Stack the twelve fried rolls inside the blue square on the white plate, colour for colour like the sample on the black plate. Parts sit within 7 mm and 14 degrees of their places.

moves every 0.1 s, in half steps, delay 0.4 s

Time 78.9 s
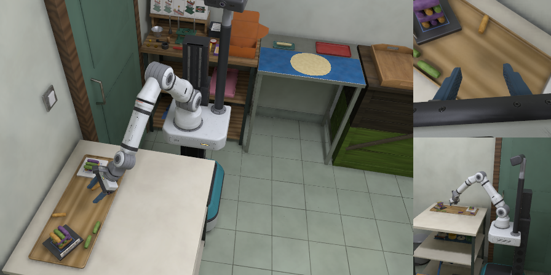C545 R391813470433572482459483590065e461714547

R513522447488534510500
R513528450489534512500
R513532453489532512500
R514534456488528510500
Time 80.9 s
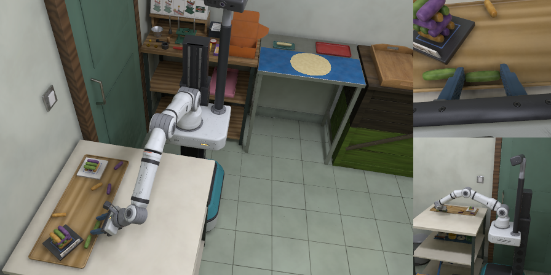C545 R396830446420558512516500599053e465753518

hold
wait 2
R495490517
R489474539
R484456562501498501500
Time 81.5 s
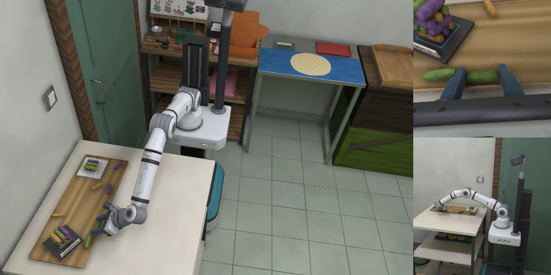C545 R396830446420558513516500599051e465753518

R482448573503498503500
R477448585503498503500
R476452592502498504500
R476460597
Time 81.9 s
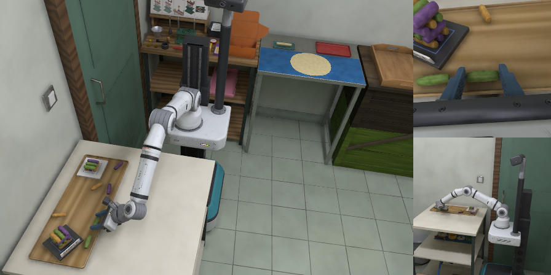C545 R394825455419558512514499599051e464744522

R476470600501498501500
R474484603
R474492603
R474498603
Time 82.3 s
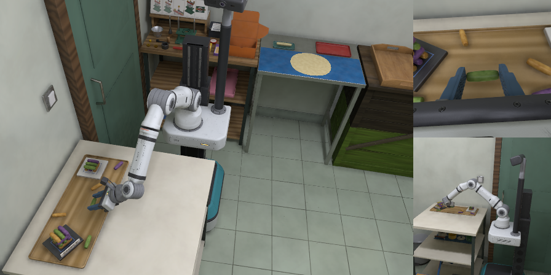C545 R389816472418556511513499599051e462727534

R475500604
R474500606500502497500
R475500604498504496500
R476500597498506496500
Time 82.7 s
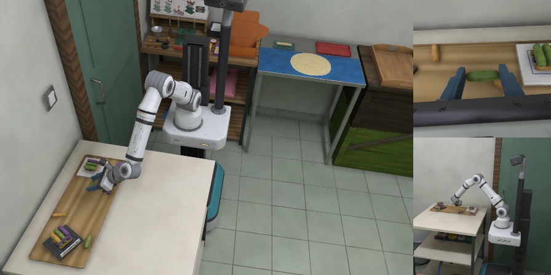C545 R383814493418556511512499599051e460716546

R480500587498506496500
R483500569497506497500
R488500551499506499500
R494500527
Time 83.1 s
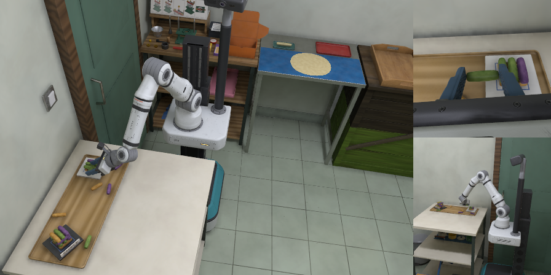C545 R378814515419557512514499599051e457708557

hold
hold
hold
R492508500
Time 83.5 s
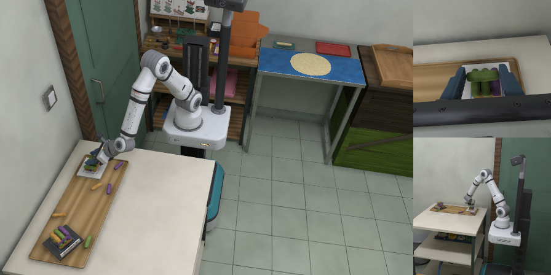C545 R375814526420559514517500599051e455706563

R485516502
R480520504
R483518504
R486514503
R487512502
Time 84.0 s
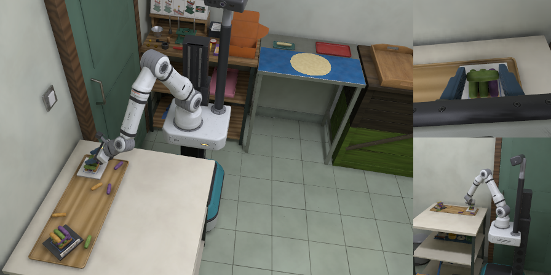C545 R373816526420559514518500598051e454707562

R492508500
R497504500500500500517
hold
hold
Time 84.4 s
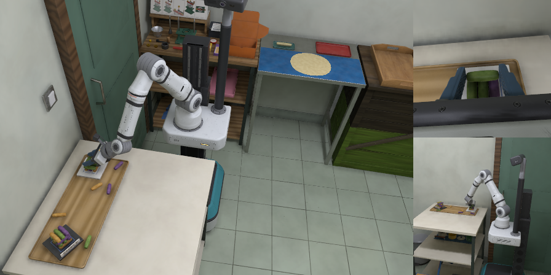C545 R371819527420559514517500598051e451709561

hold
hold
hold
hold
